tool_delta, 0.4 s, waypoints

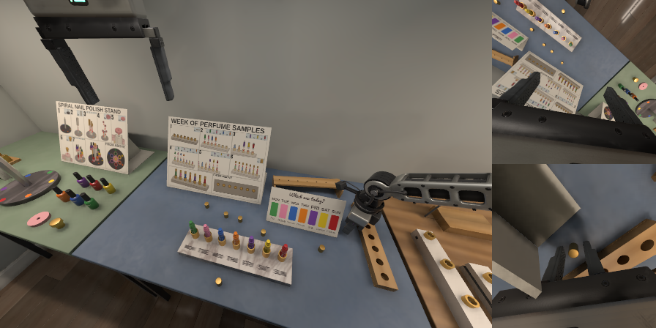R 356 531 295, 0 100 0, 69 0 73, 32. L -190 85 280, 0 100 0, -99 0 -16, 110. Base. Camera 547, 0 64 76, 100 0 0

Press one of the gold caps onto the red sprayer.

R500500500500500500474 L500500500 B500500500
